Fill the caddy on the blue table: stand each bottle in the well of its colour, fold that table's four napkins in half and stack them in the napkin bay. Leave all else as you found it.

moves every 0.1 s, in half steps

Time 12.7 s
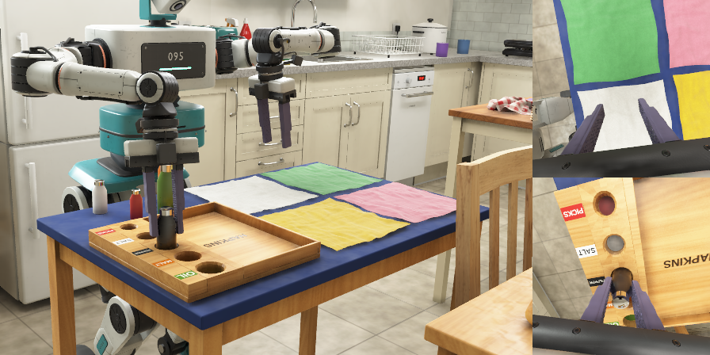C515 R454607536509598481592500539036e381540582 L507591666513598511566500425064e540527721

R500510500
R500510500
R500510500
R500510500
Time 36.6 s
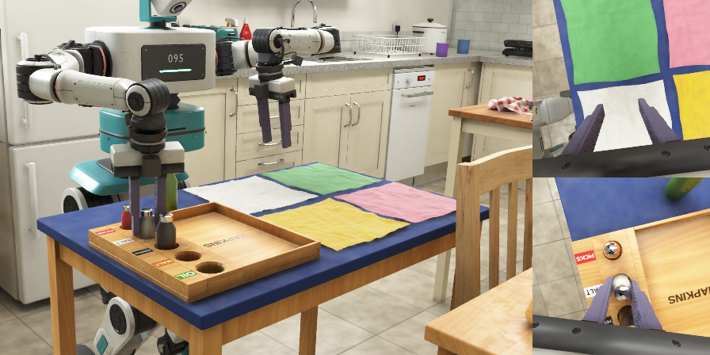C515 R443611549496599513593499536032e383544582 L507591666513598511566500425064e540528721

hold
hold
hold
hold
hold
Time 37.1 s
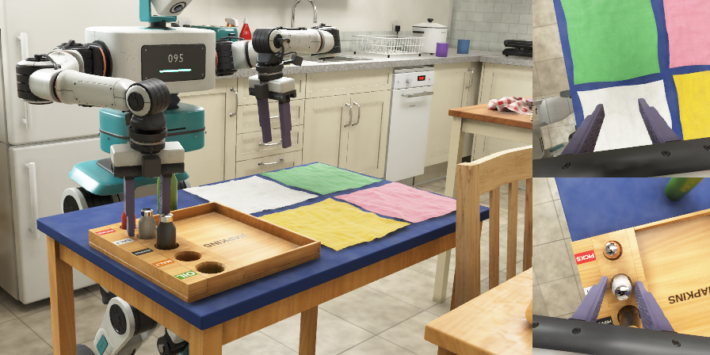C515 R443611549496599513593499536051e383544582 L507591666513598511566500425064e540528721

R500482500
R500462500
R500450500
R498448500
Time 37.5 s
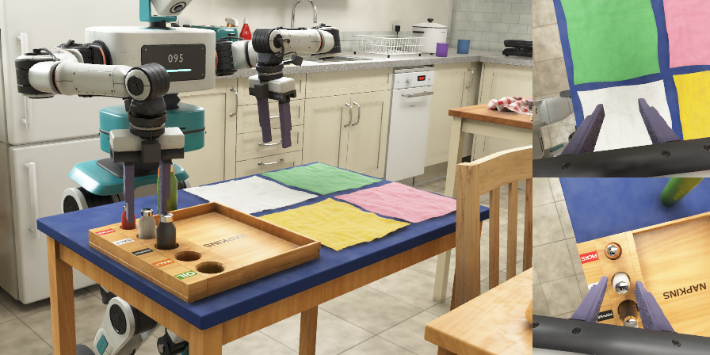C515 R443603549496599513593499536051e383541582 L507591666513598511566500425064e540528721

R500450500
R500454500500500500521
R500458504496500498500
R501462510490500497500
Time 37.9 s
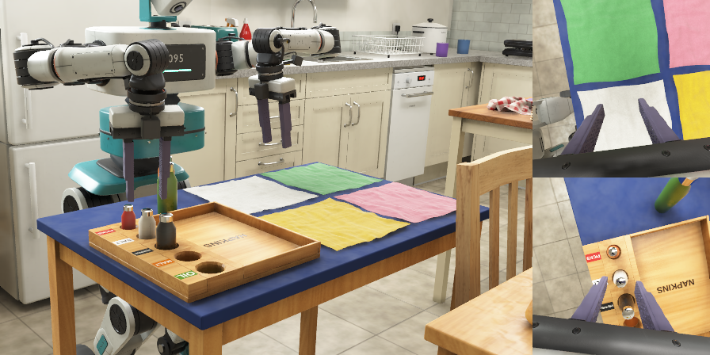C515 R443593549497599510593499536053e383537582 L507591666513598511566500425064e540528721

R502466528484500495500
R502468548481502493500
R502470568479502494500
R503474580479502492500
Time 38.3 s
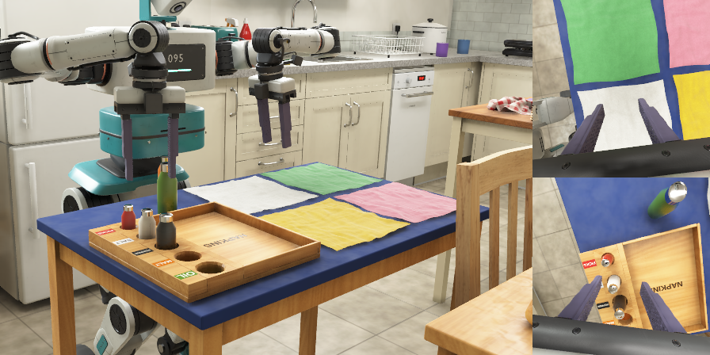C515 R443587559501600497594501535072e372534583 L507591666513598511566500425064e540528721

R503480586479502492500
R503486586479502492500
R503492584479502494500
R503498584481502493500
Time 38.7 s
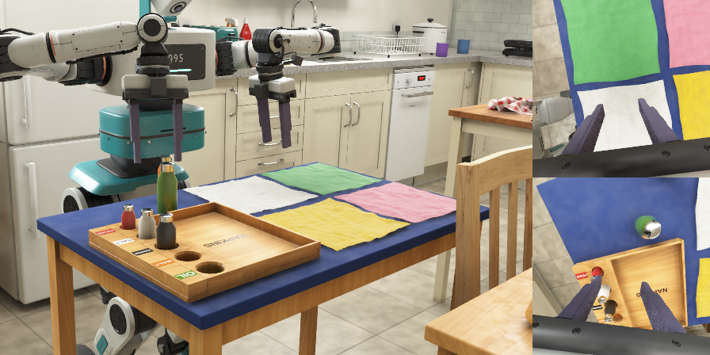C515 R444583580507597477594501533072e366533583 L507591666513598512566500425064e540528721

R503502586479502492500e512486501
R503504588479500492500e526482500
R503506582479500494500
R504508568481502493500
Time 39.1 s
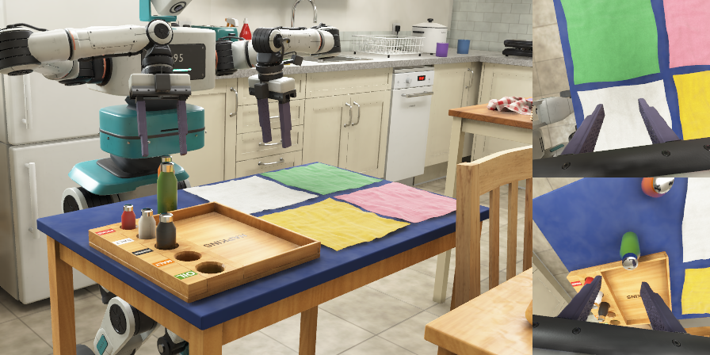C515 R445584598513591461595501532072e372530583 L507591666513598511566500425064e540528721

R504510544483502493500e542486501
R502512524486502495500e532482503
R501522510492502497500e518486503
R500534504498500498500e506502500
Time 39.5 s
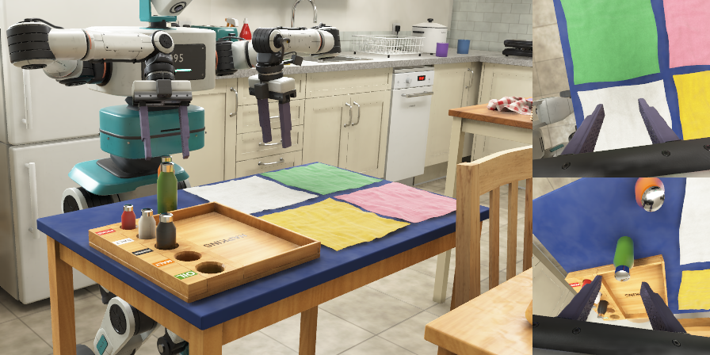C515 R445588603515586452595500531072e380526584 L507590666513598511566500425064e540528721

R500546500
R500552500
R500556500
R500556500
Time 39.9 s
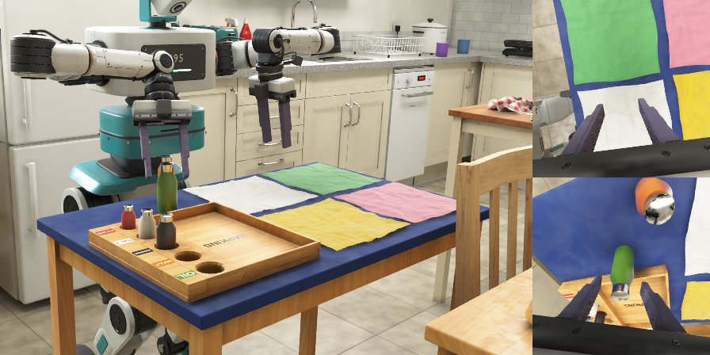C515 R445600603515587453595500531072e381532583 L507591666513598511566500425064e540528721

R498554500
R500548500
R500528502
R500508500
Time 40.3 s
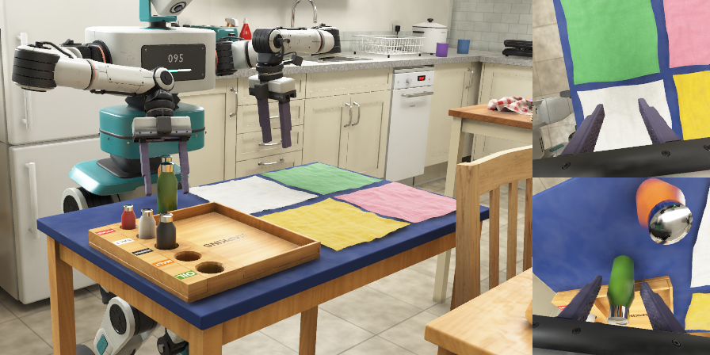C515 R445608603515587453595500531072e382537582 L507591666513598511566500425064e540528721

R500500500
hold
R500500500500500500494
hold
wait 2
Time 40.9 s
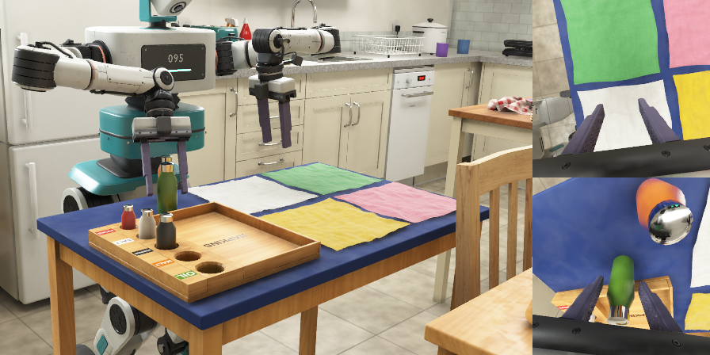C515 R445608603515587453595500531066e382537582 L507591666513598511566500425064e540528721

R500500500500500500494
hold
R500500500500500500494
hold
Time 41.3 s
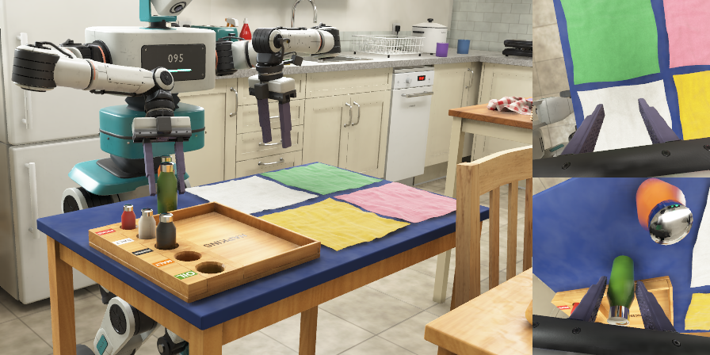C515 R445608603515587453595500531054e382537582 L507591666513598511566500425064e540528721

R500500500500500500494
hold
R500500500500500500494
hold
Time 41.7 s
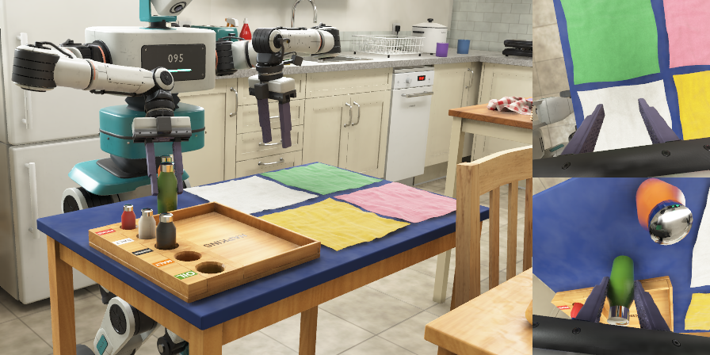C515 R445608603516587453595500531044e382537582 L507591666513598511566500425064e540528721

R500500500500500500494
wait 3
R500482500
R500464500
R500454500
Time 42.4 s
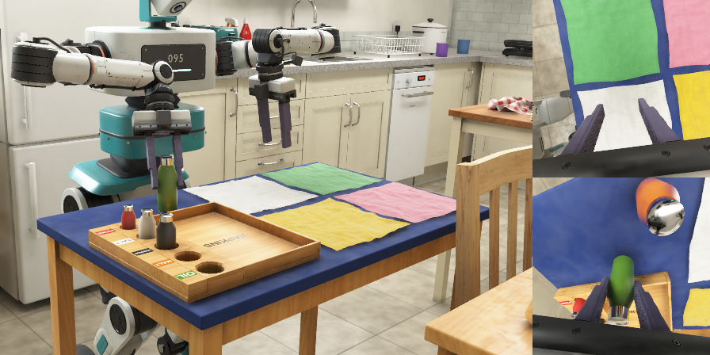C515 R445603603515587453595500531044e381535582 L507591666513598511566500425064e540528721

R500450500
R500448500
R500448498
R500454500e497470506
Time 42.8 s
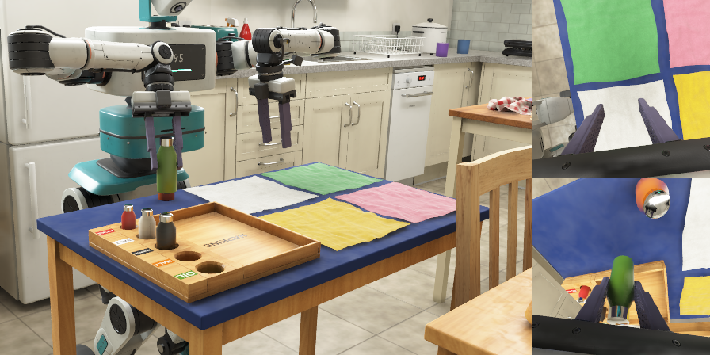C515 R445592603516587453595500531044e380530583 L507591666513598511566500425064e540528721

R500460500e497472506
R502470500
R502480498
R503488492
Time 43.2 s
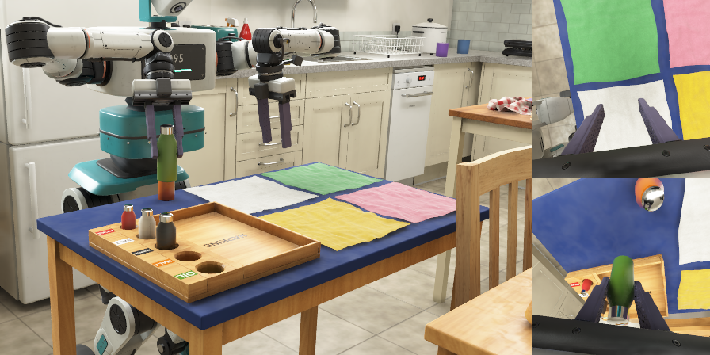C515 R445586602516587453595500531044e379526584 L507591666513598511566500425064e540528721

R505492486500498500500
R508494475
R511494467
R515494459498498500500
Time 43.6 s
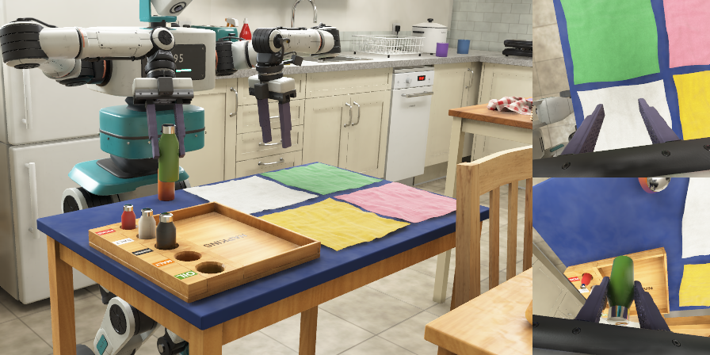C515 R447585596516587453595500532044e376526584 L507591666513598511566500425064e540528721

R518494452
R521494442
R523494434500498500500
R526494430
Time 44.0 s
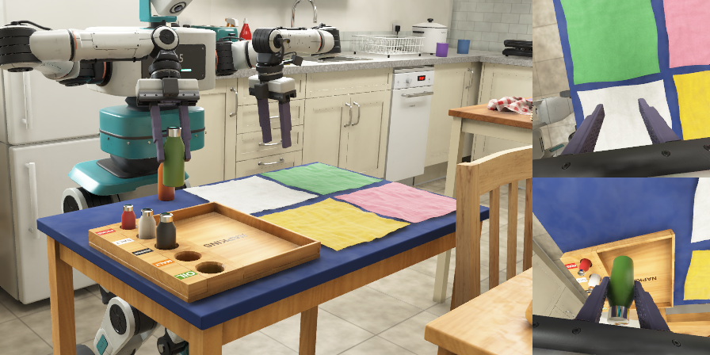C515 R452584583516587454594501534044e373528584 L507591666513598511566500425064e540528721

R528494423
R529494417498498498500
R531494413e502500500
R533494411
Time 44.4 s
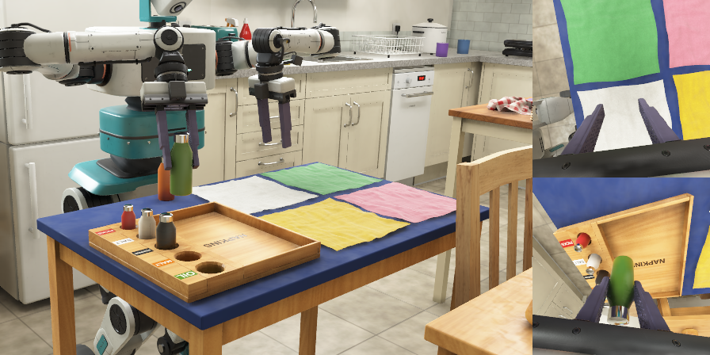C515 R458583564517587454594500535044e373529583 L507591666513598511566500425064e540528721

R533494411498498498500
R533496409
R535496409500498500500
R535494413500498500500
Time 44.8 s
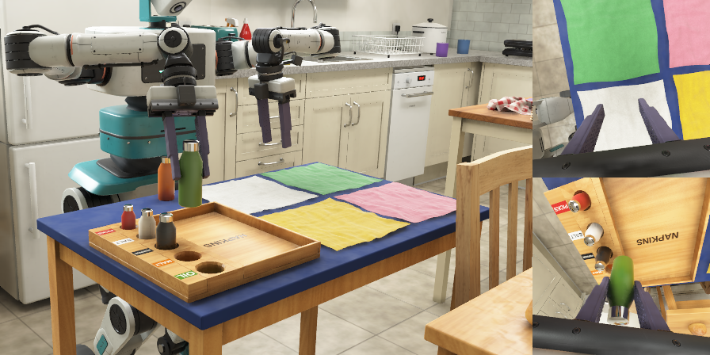C515 R465582544517587454593501536044e378530583 L507591666513598511566500425064e540528721

R533496417498498498500
R531496419
R530496423498498498500
R528496431
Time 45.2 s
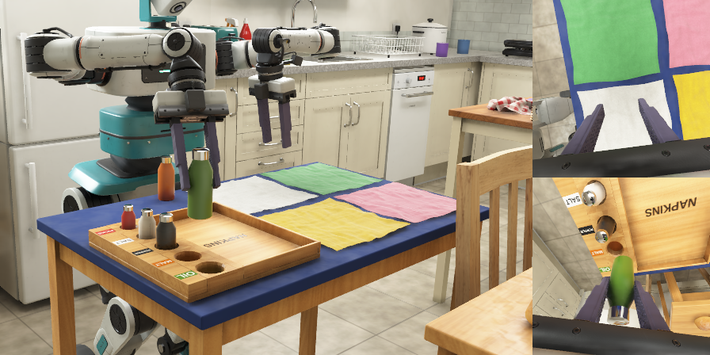C515 R471582526518587454593500537044e388531583 L507591666513598511566500425064e540528721

R525496440498498500500
R524496448
R522496454498498498500
R517496462
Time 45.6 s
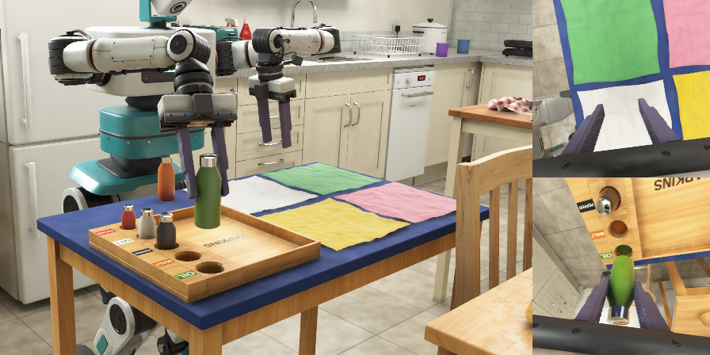C515 R476582515519587454592500538044e399532586 L507591666513598511566500425064e540528721

R514498473498498498500
R509498483
R505498490500498500500
R504504496
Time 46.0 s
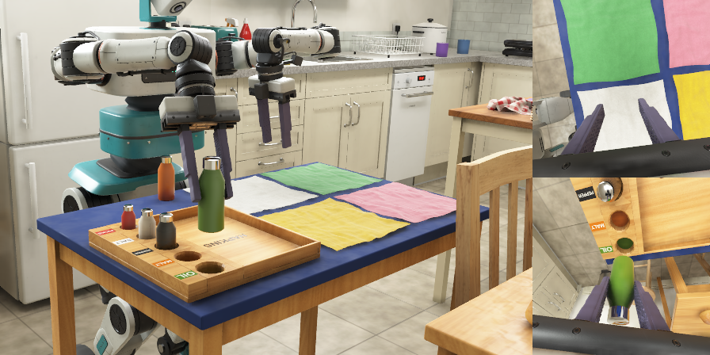C515 R477582511520587454592500539044e405533587 L507591666513598511566500425064e540528721

R502512500
R500520500
R498526500
R500534500
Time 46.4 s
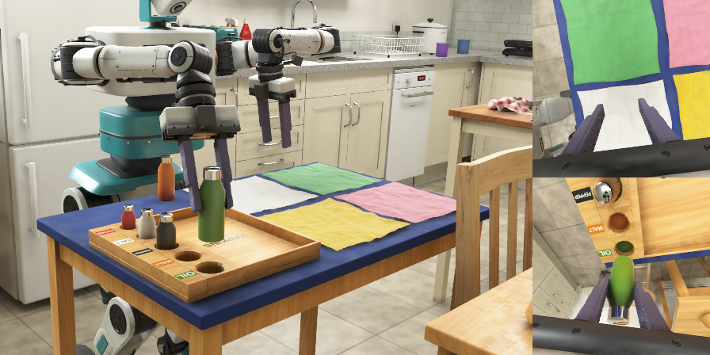C515 R477587511519587454592500539044e404535587 L507591666513598511566500425064e540528721

R500536500
R500534500
R500534500
R500530502
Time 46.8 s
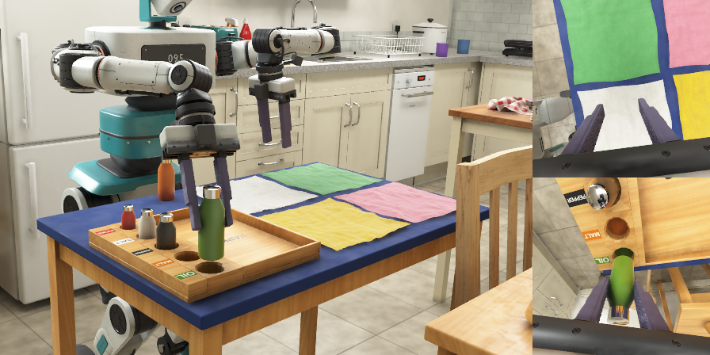C515 R477595511519587454592500539044e404538586 L507591666513598511566500425064e540528721

R500526502
R500514500
hold
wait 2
R500500500
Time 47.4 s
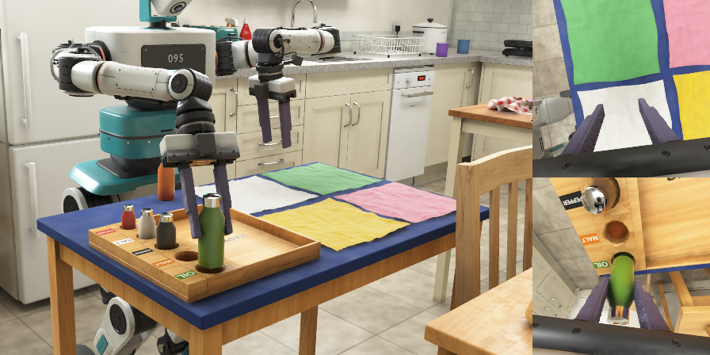C515 R477598511519587454592500539044e403540586 L507591666513598511566500425064e540528721

R500504498
R500508498
R500510500
R500508500
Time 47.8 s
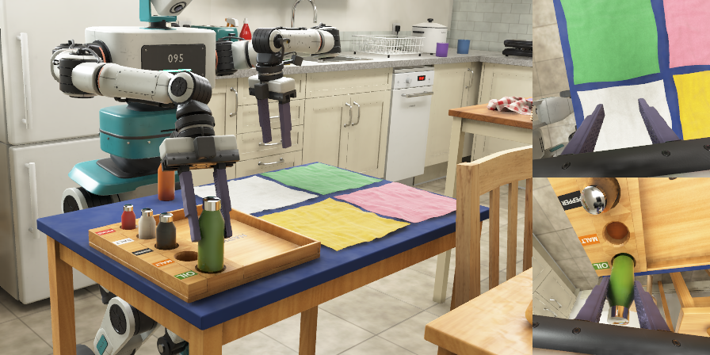C515 R477599511519587454592500539044e404541586 L507591666513598511566500425064e540528721

R500508500
R500508500
R500508500
R500508500
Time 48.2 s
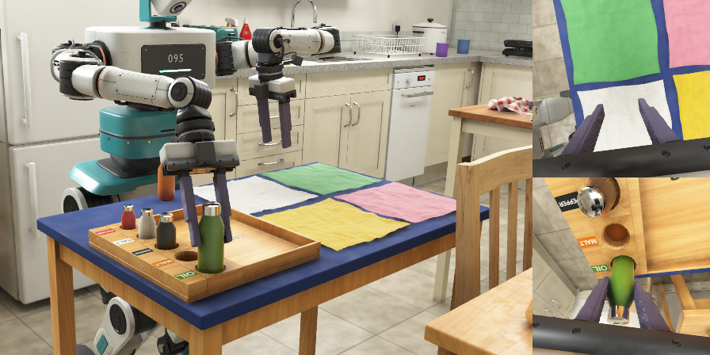C515 R477602511519587454592500539044e404542586 L507591666513598511566500425064e540528721

R500508500
R500508502
R500508502
R500510500
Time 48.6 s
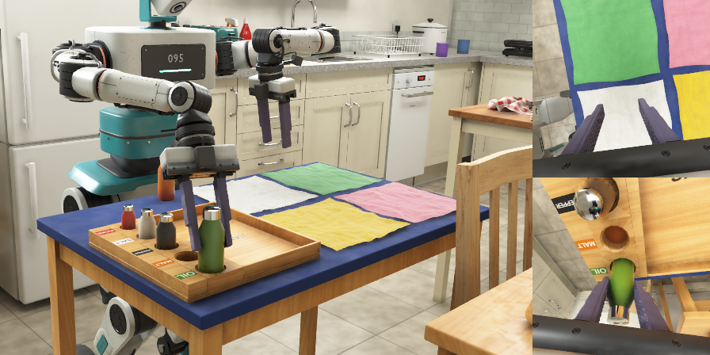C515 R477604511519587454592500539044e404543586 L507591666513598511566500425064e540528721

R500510500
R500508500
R500508500
R500508500
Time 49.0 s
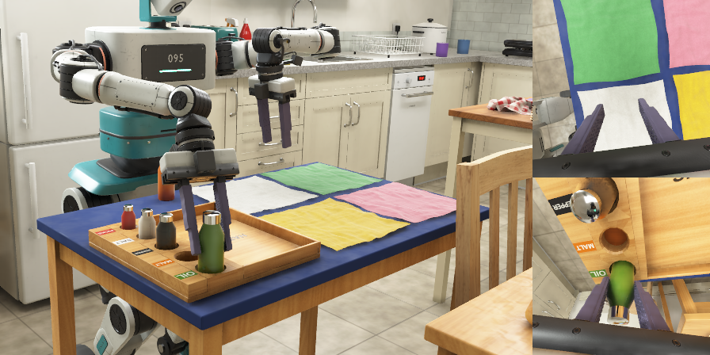C515 R477605511520587454592500539044e404544586 L507591666513598511566500425064e540528721

R500500500
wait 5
R500500500500500500522
hold
hold
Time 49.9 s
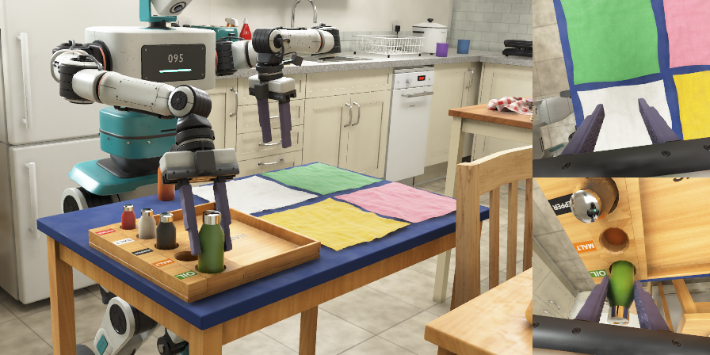C515 R477605511520587454592500539044e404543586 L507591666513598511566500425064e540528721

hold
hold
hold
hold
hold
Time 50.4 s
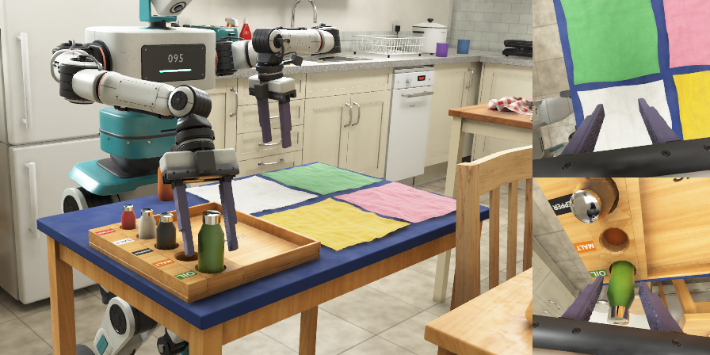C515 R477605511520587454592500539066e404544586 L507591666513598511566500425064e540528721

R500490500
R500480500
R500474500
R500474500
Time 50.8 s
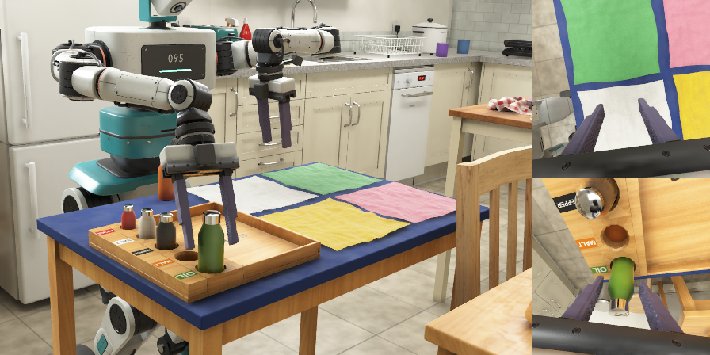C515 R477602511520587454592500539066e404542586 L507591666513598511566500425064e540528721

R500472500
R500472500
R500472500
R500472500
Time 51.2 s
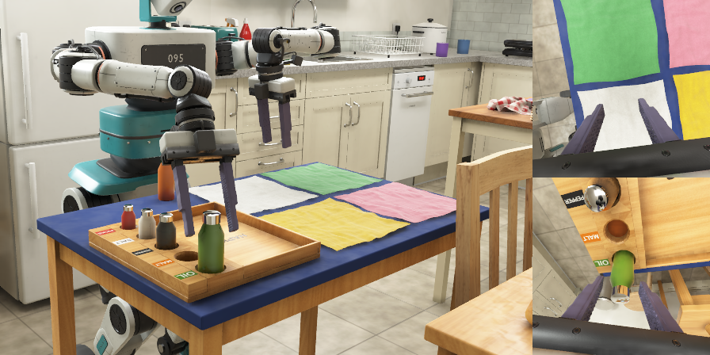C515 R477596511520587454592500539066e404539586 L507591666513598511566500425064e540528721

R500472500
R500474500
R500476500
R500478500
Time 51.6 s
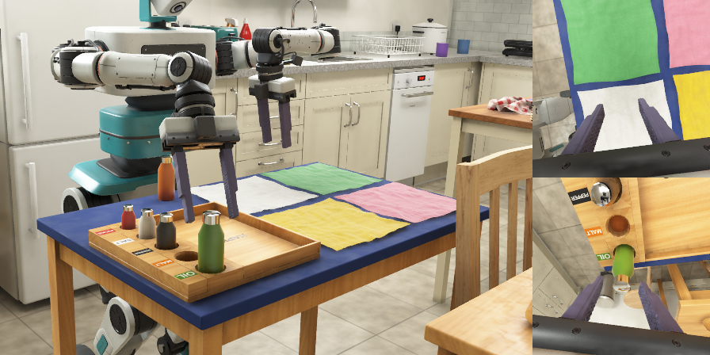C515 R477590511520587454592500539066e404536587 L507591666513598511566500425064e540528721

R500482500
R500486500500500500503
R498490504502504500500
R495494510502508500500
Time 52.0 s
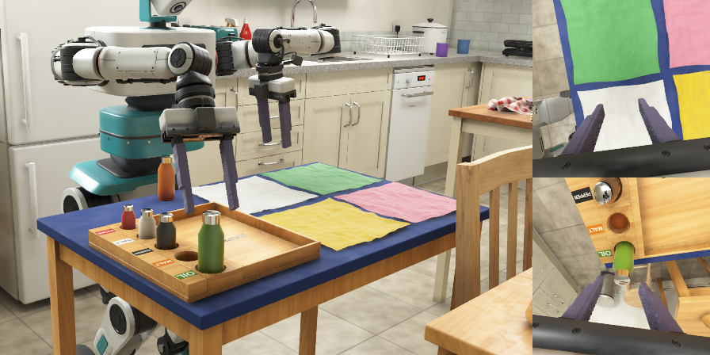C515 R477586511519587455592500538066e405535587 L507591666513598511566500425064e540528721

R492494521502510500500
R488496531504510502500
R485496543504512502500
R482496556504512500500
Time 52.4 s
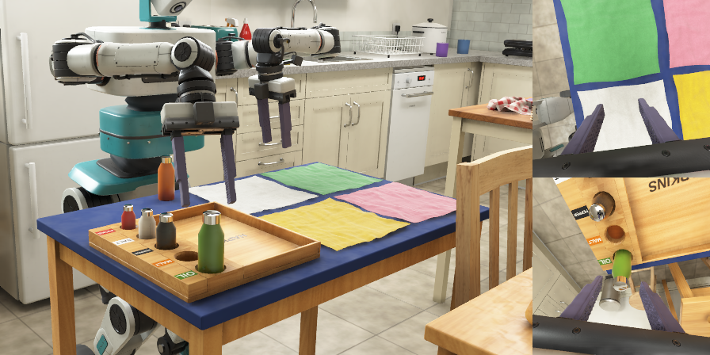C515 R475585518515588455595499531069e400533586 L507591666513598511566500425064e540528721

R477496566506512500500
R476496574506512502500
R475498582506512502500
R473498588506512500500
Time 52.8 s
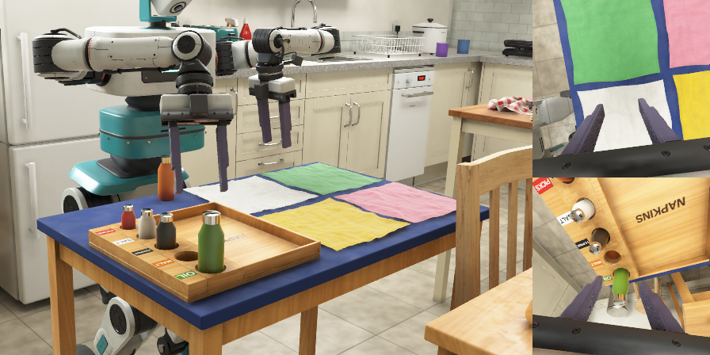C515 R470584534511589456598498522069e390531584 L507591666513598511566500425064e540528721

R469498593506512500500
R470500595506512502500
R472500595506512502500
R472498595508512501500
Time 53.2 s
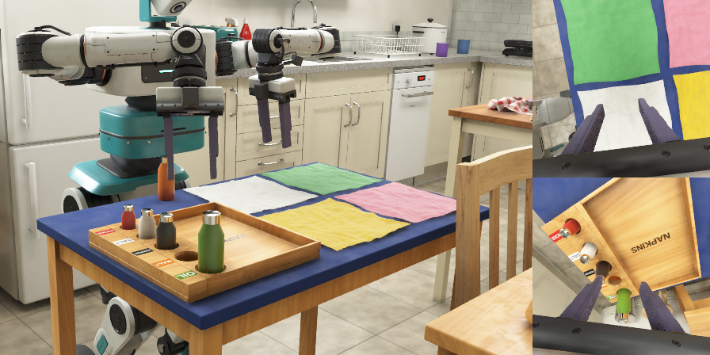C515 R464584554508590458599498513069e384530583 L507591666513598511566500425064e540528721

R471498593508512501500
R473500588506512502500
R475502584506512502500
R475502584506512502500
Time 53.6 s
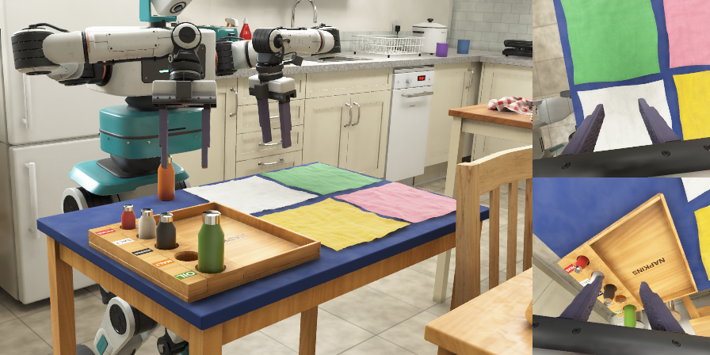C515 R458584574504592461600497504069e382529583 L507591666513598511566500425064e540528721

R473502588506514502500e510488503
R473502592508514501500e510476505
R472504595508512501500e515468509
R470506599506512502500e519470508
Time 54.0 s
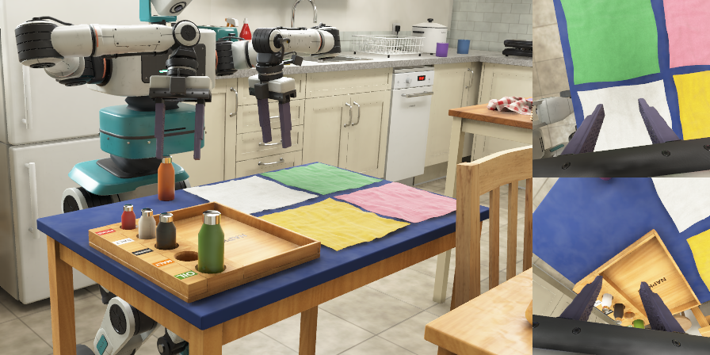C515 R452584594500594465600498494069e384525584 L507591666513598511566500425064e540528721

R470506599506512502500e525462514
R472506597506512502500e529464514
R473506592506512502500e537476513
R475506588506512500500e539484513
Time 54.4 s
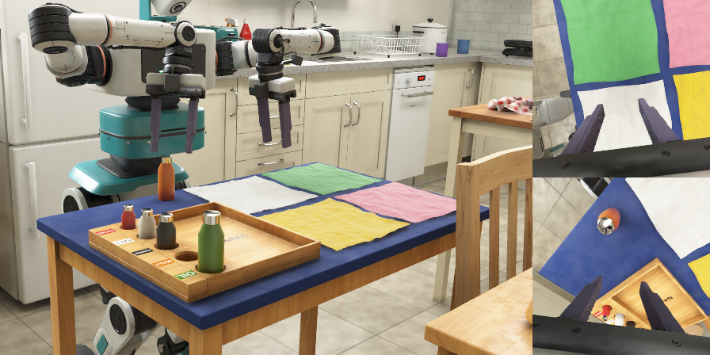C515 R445586615496595467599498484069e391518587 L507590666513598511566500425064e540528721

R476508580508512499500e537486515
R480508570508512501500
R483508560506512502500
R486508547506512502500
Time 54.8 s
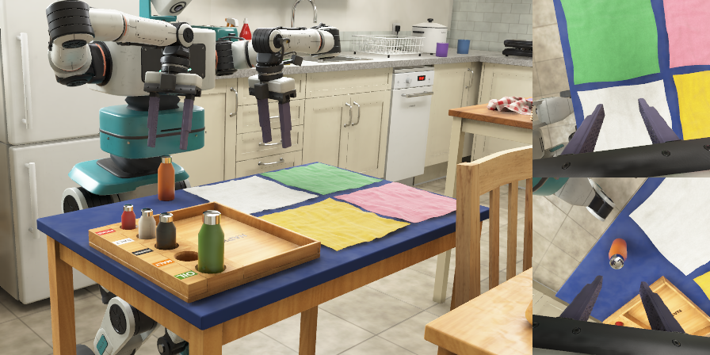C515 R440587630494596472597499475069e399515590 L507591666513598512566500425064e540528721

R491508533506512500500
R494510523506512500500
R497512512
R498512502
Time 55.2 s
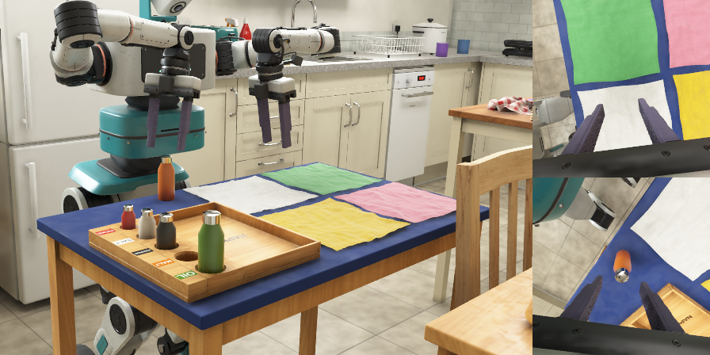C515 R439589636492597475595500468069e402515591 L507591666513598511566500425064e540528721

R500514500
R500516500
R500520500
R500522500
